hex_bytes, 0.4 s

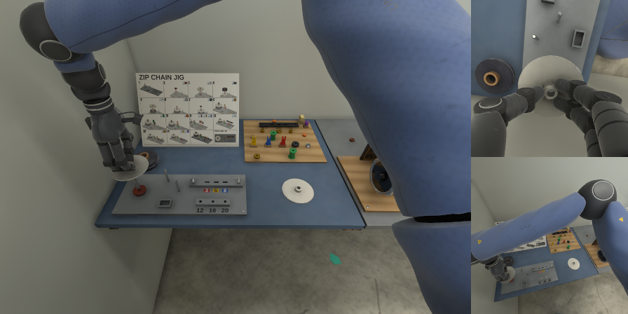R -326 440 457, 0 100 0, 8 0 -100, 12, tips 0 -19 176, 15 16 178, -15 16 178. Base. Head -5 43. Camera 595, 0 68 73, 100 0 0

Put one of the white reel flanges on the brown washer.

7E281B839800800800FFF800800800800800800800800800800800800800800
